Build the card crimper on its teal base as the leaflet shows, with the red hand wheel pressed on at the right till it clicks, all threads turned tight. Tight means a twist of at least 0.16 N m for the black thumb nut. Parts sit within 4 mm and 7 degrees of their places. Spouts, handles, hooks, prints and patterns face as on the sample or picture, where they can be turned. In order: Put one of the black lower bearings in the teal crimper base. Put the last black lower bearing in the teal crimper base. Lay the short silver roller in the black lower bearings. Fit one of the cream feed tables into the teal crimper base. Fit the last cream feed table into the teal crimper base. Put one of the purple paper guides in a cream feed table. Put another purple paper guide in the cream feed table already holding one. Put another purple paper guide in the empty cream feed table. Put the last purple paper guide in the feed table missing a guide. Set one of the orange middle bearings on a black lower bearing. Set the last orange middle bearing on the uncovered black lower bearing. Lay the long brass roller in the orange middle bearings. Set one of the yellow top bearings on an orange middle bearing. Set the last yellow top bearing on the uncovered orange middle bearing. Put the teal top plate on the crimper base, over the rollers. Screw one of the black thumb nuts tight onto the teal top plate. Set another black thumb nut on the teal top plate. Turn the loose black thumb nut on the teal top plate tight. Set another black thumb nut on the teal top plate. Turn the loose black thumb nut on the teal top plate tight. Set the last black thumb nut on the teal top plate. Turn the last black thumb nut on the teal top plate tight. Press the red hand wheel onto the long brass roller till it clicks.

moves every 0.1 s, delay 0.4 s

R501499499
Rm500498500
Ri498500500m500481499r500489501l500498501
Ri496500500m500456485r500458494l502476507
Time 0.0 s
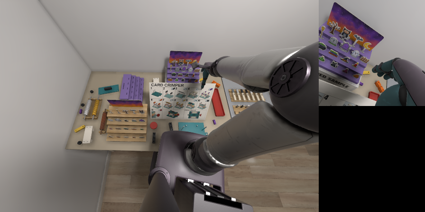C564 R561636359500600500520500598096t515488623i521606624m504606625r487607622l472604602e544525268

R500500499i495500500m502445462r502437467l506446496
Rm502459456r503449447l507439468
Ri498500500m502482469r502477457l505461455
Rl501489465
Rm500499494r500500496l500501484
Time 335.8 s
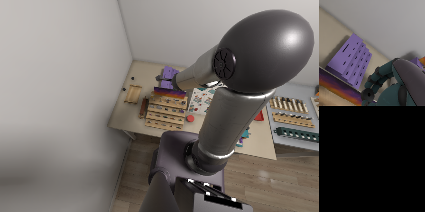C564 R526654357499600500523500597019t515529624i524563626m507562625r490543556l478541551e532528282

R571505473500512500500e525499496
R568509469500512500500e529500497
R566513465500511500500e533501498
R564515461500511500500e535502500
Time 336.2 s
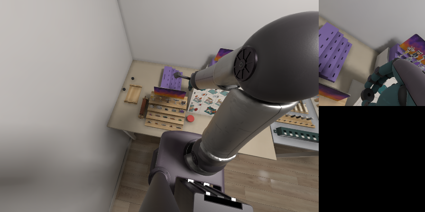C564 R550651354500600500536500593019t515529624i524563626m507562625r490543556l478541551e537527278

R562519458500511500500e540504500
R560521456500511500500i500495498e544506499
R558523454500510500500e548508497
R557523453500510500500e550510495
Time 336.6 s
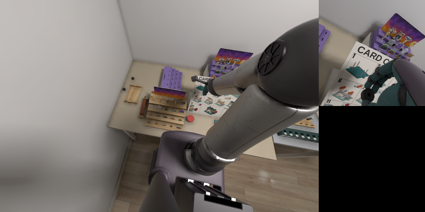C564 R573654345500600500549500587019t515529624i524563626m507562625r490543556l478541551e548527277

R556524452500510500500e551512493
R556525452500510499500e551515490
R556525452500510499500e551517486
R556525452500510499500t501510497m499496498e550519482
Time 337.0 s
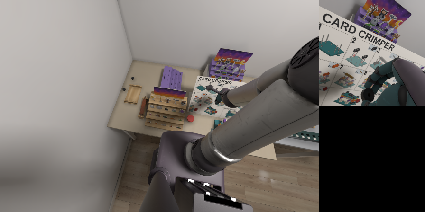C564 R589660333500600500557501582019t515529624i524562625m507562625r490543556l478541551e558528277

R555525451500510500500e549520479
R555525451500510500500e546522476
R555525451500510500500e544523474
R555525452500510500500
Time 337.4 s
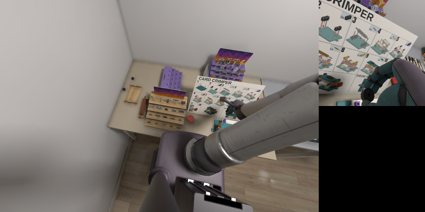C564 R606667319500600499566500576019t515529624i524562625m507562625r490543556l478541551e574532274

R552523454500510499500
R547522458500509499500
R535520468500507499500
R522519480
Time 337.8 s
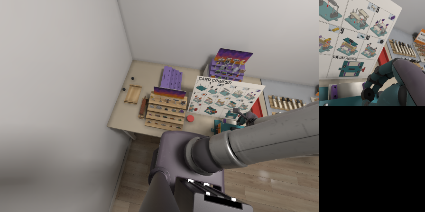C564 R623675305500600500573501568018t515529624i524563625m506561625r490543556l478541551e589539267

R510513490
R503508496
hold
hold
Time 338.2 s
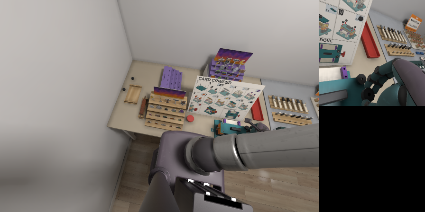C564 R638682292500600500579500561018t515529624i524563625m506561625r490543556l478541551e599546259

hold
hold
hold
R498499500
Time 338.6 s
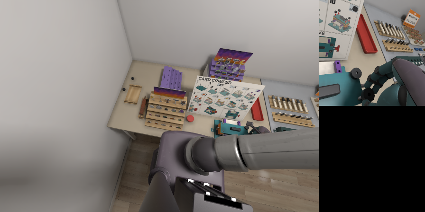C564 R641686289500600500580500559018t515529624i524563625m506561625r490543556l478541551e602549258

R497499501i498494499
hold
hold
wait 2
R499500499
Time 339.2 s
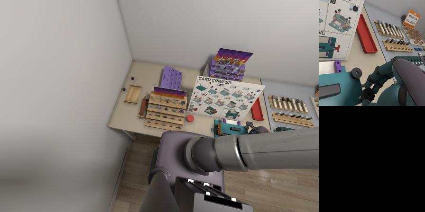C564 R641686289500600500580500559018t515529624i524563626m506561625r490543556l478541551e602549258

R499502499500500501500
R499504499
R500506500
R500506500
R500506500
R499506499
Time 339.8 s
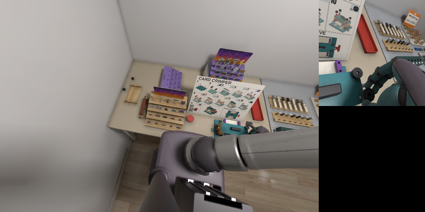C564 R641686289500600500580500559018t515529624i524563626m506561625r490543556l478541551e603549258

R499506499
R499505500
R499505500t500509498i499493498m501497499
R499504500
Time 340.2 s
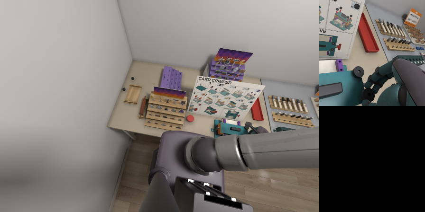C564 R641688289499600500580501559018t515529624i524563626m506561625r490543556l478541551e604551259

hold
hold
hold
R499501500500516500500
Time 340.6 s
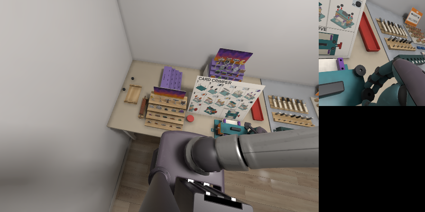C564 R641690289499600500580501559018t515529624i524563626m506561625r490543556l478541551e605552259

R499501500500533500500
R499501500500547500500
R499500499499553500500
R499500498499555499500t504510497i499495498
R499500499499549499500t502506499i500497499m500498500
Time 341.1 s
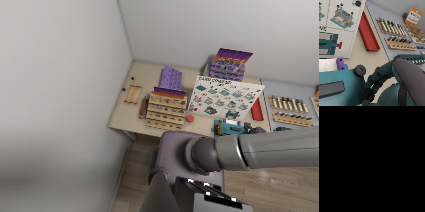C564 R641690290499600500582500557018t514529624i524562626m507561625r490543556l478541551e606553261

R499500499499534499500t500501500i500499500m500499500
R499500500500519499500t499498500i500501500m500502500
Rt500496500i499504500m500504500
hold
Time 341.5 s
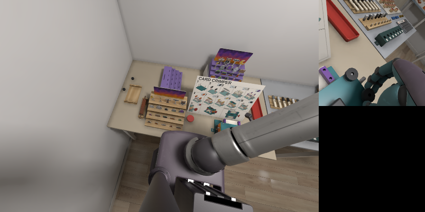C564 R641690289499600500599501510018t513529624i524561625m507561625r490543556l478541551e600552283

Rt500499500i500502500m500502500
R499499499t501501500i500502500m500502500r500500503l500499503
R498499499t502501500r500498506
R495499500r500499504l501497504
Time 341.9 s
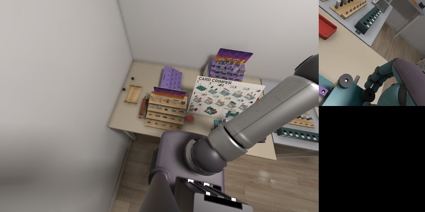C564 R641691289500600500598500481022t512526624i524563625m507564625r490543556l478541551e594553296

R487499502t502501500r500497504l501499505
R484499497r500498504
R488500482m499500500
R498501473l500500502
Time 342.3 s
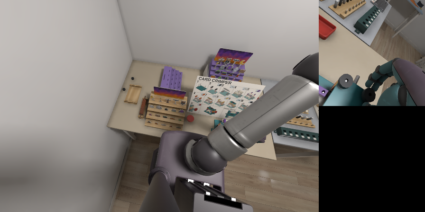C564 R640691289500600500598500480026t513526624i523567625m507567625r490542560l478540554e593553297

R511501478i499494499m499496499r500501501
R520500496i499492499
R522500522i500497500
R513500538i501500500r500500501l501500500e483507532
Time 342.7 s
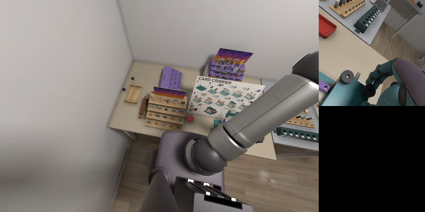C564 R638690287500600500598500480030t515526624i524573626m506569626r490540565l478539558e594553295

R498499540i500501500e477505534
R486499530t508504500e480501525
R478499503t507506500i500501500e492497505
R477500477t502502500e507494484
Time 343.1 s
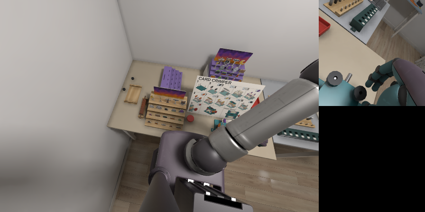C564 R642691286500600500598500480025t514526624i523566625m506567625r490540565l478539560e595554295

R486499460t499500500e519494468
R497500456e522496465
R510501471m500492498e517500476
R519501494i498494499e507504495
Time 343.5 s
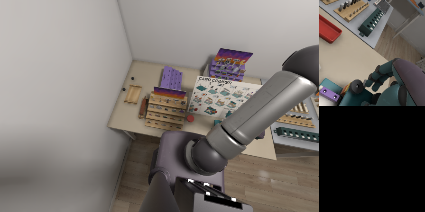C564 R640691295500600500598500481026t516526624i524567625m506567625r490540566l479539560e590554302

R522500522m501500500e493507519
R514499538m500501500e482507534
R499499540e476505537
R487499529t507505500e479501527
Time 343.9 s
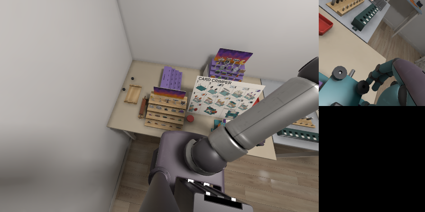C564 R638691284500600500598500480027t515526624i524569626m506567625r490540566l479539560e595553293

R478500503t506507500e492497506
R476500477t502502500e507494484
R485499460t499500500e519493468
R497500457t499499500m499496499e522496465
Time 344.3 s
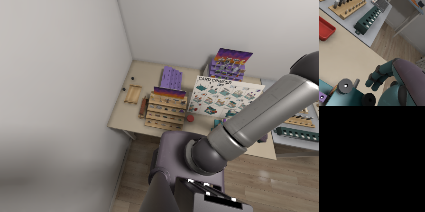C564 R643691292499600500598501481031t511521625i523567625m507567625r490540566l479539560e592554300

R510501471i500498500m499491498e517500476
R519500494i499493499m499497499e507503495
R522500522i500498499e493506519
R514499537m500501500e482507534
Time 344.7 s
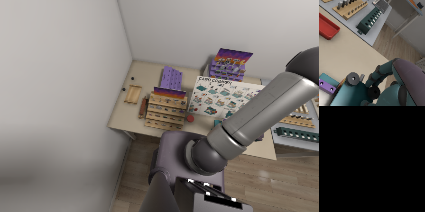C564 R638691290501600500598499481030t516527624i524569626m507574627r490540566l479539560e591553298

R499499539i500501500e476506537
R487499529t507505500e478502527
R478500503t506507499e492497506
R475500484t501502499e503494489
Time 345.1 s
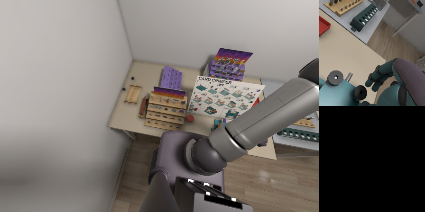C564 R642691286500600500598500480025t515526624i524566625m506566625r490540566l479539560e595554295

R482499480t499500500e507494486
Re505497490
Rm498489498
Rm499487497
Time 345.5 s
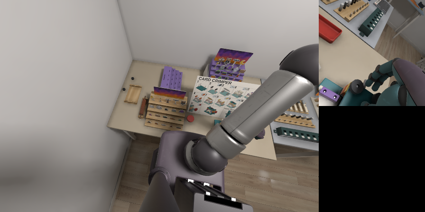C564 R640691294500600500598500480026t516526624i524567625m506567625r490540566l479539560e589555303

Ri499495499m499486497
Ri498493499m499484496
Ri498492499m499483496
R493501499i498491499m500482495
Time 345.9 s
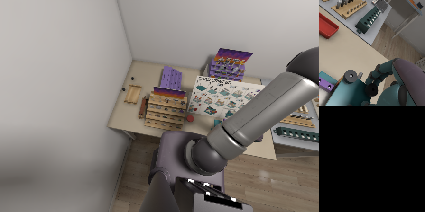C564 R637690291501600501598499481033t515526624i525572626m507576627r490540566l479539560e590553300

R494501491i498490498m500482494
R497501477i498489498m500482494
R504501472i498488497m500482493
R514501480i497486497m501488495
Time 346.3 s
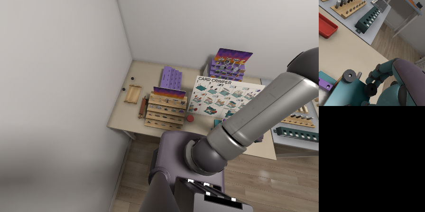C564 R637690290501600500598499481032t515526624i525572626m505574627r490540566l479539560e590553300

R521501501i498487497m501505502
R522500526i499495499m501511505
R511500539i501505501m500511504
R496499540i501508502m500506502
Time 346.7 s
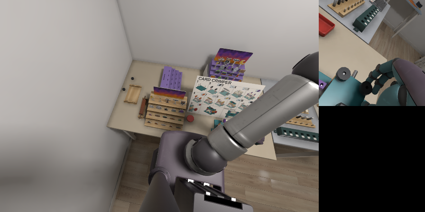C564 R637690286501600500598500480023t515526624i524571626m505557622r490540566l479539560e593553296

R484499525t508506500
R476500498i501503501m500501500
R477500473t501501500
R488499457
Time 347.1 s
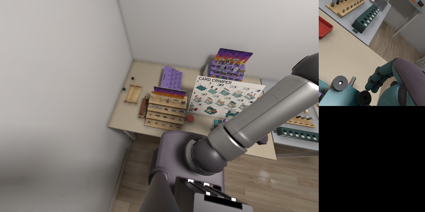C564 R643691289499600500598501480027t508521625i522560624m507565625r490540566l479539560e593555299

R500500458
R513500474m499492498
R520500500i498494499m500498500
R521500527
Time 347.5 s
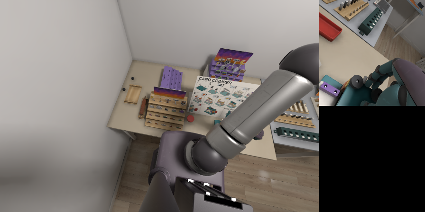C564 R639691293501600500598500481028t516527625i524567626m508573627r490540566l479539560e589554302

R511500539
R496499540e475505535
R485499525t507506500i500501500e481501522
R476500498t504505499e495496500
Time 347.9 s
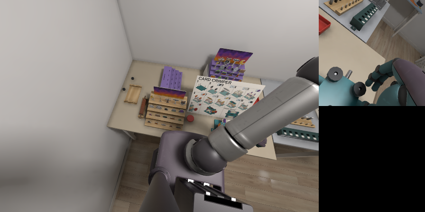C564 R641691284500600500598500480026t515526625i524567626m506567625r490540566l479539560e595554296

R478500473t501501500e511493480
R488499457e523493466
R500501458t499499500e524497467
R513501474i500497499m498492497e517501479
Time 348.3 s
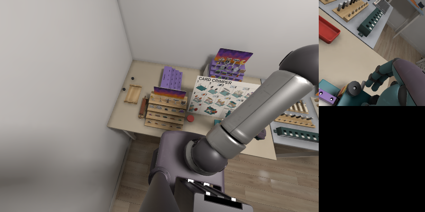C564 R642691295500600500598500481027t515525625i523567626m507567625r490540566l479539560e589556304

R520500500i499493499m499498499e504504500
R521499526i500498500e489507523
R511499539m501501501e479507535
R496499539e474506536
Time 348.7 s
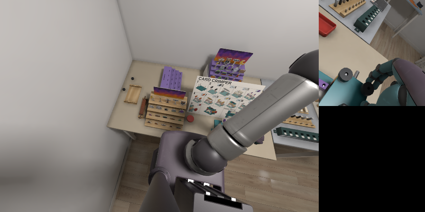C564 R638691286500600500598500481030t516526625i524573626m507569626r490540566l479539560e593554297

R485499525t507506500e480501523
R476500498t504505500e494496501
R478500473t501502500e510493481
R488499457e522493466
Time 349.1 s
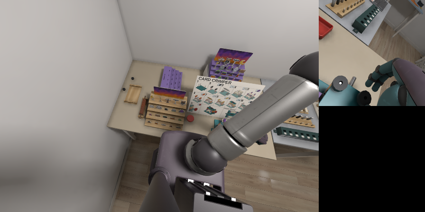C564 R643691289499600500598501480031t509521624i524567626m506567625r490540566l479539560e593555300

R500501458t499499500m498494498e524497467
R513501474m498491497e518500478
R520500500i498494499m499498499e505504499
R521500527e490507523
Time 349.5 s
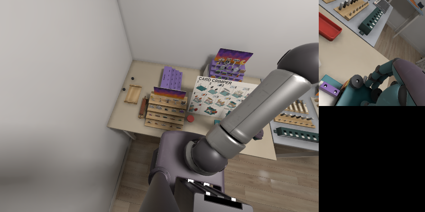C564 R639691293501600500598500481028t516527625i524567626m508573627r490540566l479539560e589555303

R511500539i500500499e479508535
R496500540e473506537
R485499525t508506499i501501500e479501523
R476499498e493496502
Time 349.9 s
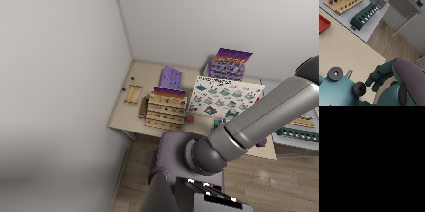C564 R641691284500600501598500480026t515526625i524567626m506566625r490540566l479539560e595554296

R478499473t501502500e510493481
R488499457t499500500e523493466
R500501458e525497467
R513501474m500492498e518500478
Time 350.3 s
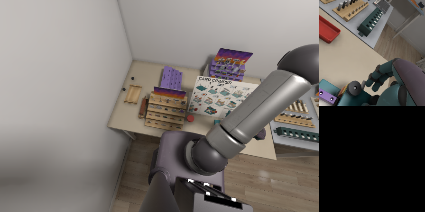C564 R642691295500600500598500481027t514525625i524567625m506567625r490540566l479539560e589556305

R520500500i498494499m500498500e505504499
R521500526i499498500e490507522
R510500539m500501500e479508535
R496499540e473506536
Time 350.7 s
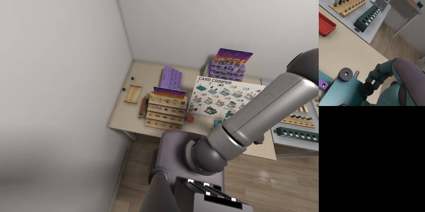C564 R638691286500600500598500481029t515527624i525572626m506568625r490540566l479539560e592554299

R485499525t508505500e479501523
R476500498t505505500e493496502
R478500473t501501500e510493481
R488499458e523493466
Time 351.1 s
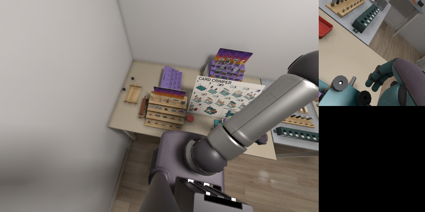C564 R643692289499600500598501480030t508522624i524567625m506567625r490540566l479539560e592556301

R500501458m499494499e525496467
R513501474m499492498e518500479
R520500500i499494499m500498500e505504499
R521500526e489507522
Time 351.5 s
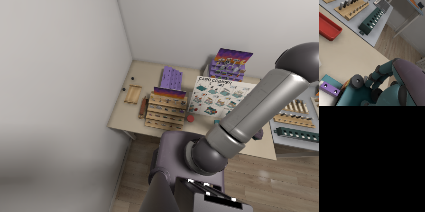C564 R639691293501600500598500481028t516527624i524567625m507573626r490540566l479539560e589555304

R511499539i500500499m500501500e478508535
R496499539i500501500e473506536
R485499525t508505500i500501500e479501523
R476500498t504505500e494496502
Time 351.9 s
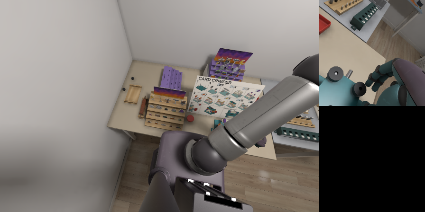C564 R641691284500600501598500480025t515527624i524567626m506566625r490540566l479539560e594555298

R478500473e510493482
R488499458t499500500e523493467
R500501458m499494499e525496467
R513501474m499492498e519500478
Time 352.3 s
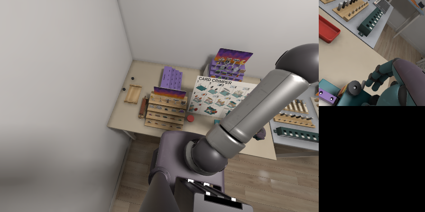C564 R642692295500600500598500481027t515525624i524568625m506567625r490540566l479539560e588557306

R520500500i499493499m500498500e505504499
R521500527i500498500e489507522
R511499539e478508534
R496499540e472506536
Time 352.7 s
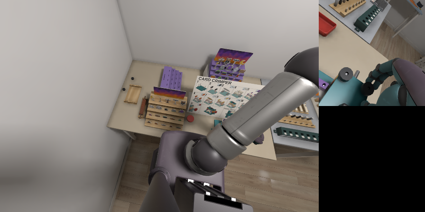C564 R638692286500600500598500481029t515527624i525573626m506569625r490540566l479539560e592555300

R485499525500500499500t508505500e479501523
R476500498t505505500
R481500480t501502500
R496499478
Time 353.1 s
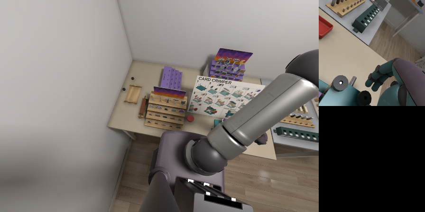C564 R643692289499600500598501480030t508522624i524567625m506567625r490540566l479539560e592556303

R504501482t499504500i500495500m499496499
R506500489m498495498
Rt500505500i499499500
Rt500504500
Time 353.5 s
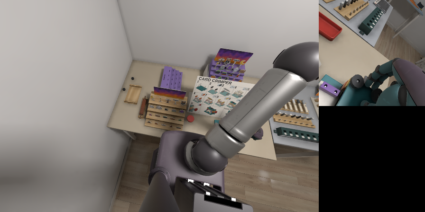C564 R639691293501600500598499481027t516528624i524567625m507571627r490540566l479539560e588556306

Rt500505498i499495499m500497499
Rt501517494i499488497m500491497r500500497l500500498
Rt503526489i498484495m500486495
Rt503527489i498485495r500500497l501500497
